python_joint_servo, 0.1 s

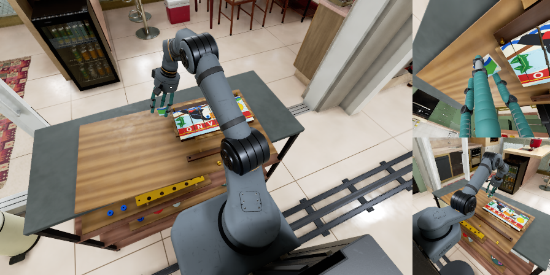R joints 21 -26 54 71 7 66 -28, 668 94 86, 0 36 -93, 2 -93 -36, 58. Torso joints 824. Base. Camera 6 140 767, 52 -22 -82, -39 -92 0
arm.servo_j([0.365, -0.462, 0.934, 1.235, 0.128, 1.154, -0.492])
arm.gripper.move(0.058)
torso.move(0.824)
base.move(0.000, 0.000, 0.000)

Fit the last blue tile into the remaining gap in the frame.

arm.servo_j([0.377, -0.456, 0.917, 1.266, 0.152, 1.104, -0.413])
arm.gripper.move(0.051)
